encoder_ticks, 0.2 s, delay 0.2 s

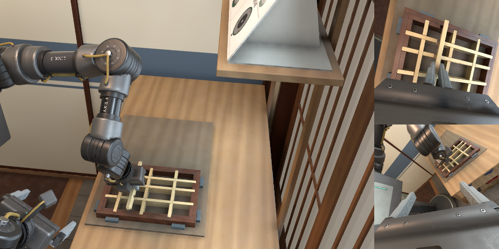R joints 95 38 -73 102 -59 39 -84, 481 -71 1113, -23 78 -59, 93 -1 -38, 110. L joints 106 13 -133 107 -75 5 107, 481 272 850, -1 44 -90, 94 30 14, 9. Torso joints 686. Base. Camera 953 -467 1804, -29 72 -63, 92 40 3
3124,2480,1216,3212,1375,2488,1098,110,3255,2193,538,3261,1199,2103,3266,9,686,0,0,2048

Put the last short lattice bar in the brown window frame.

3124,2480,1216,3212,1375,2488,1098,110,3246,2191,535,3257,1202,2096,3267,0,686,0,0,2048
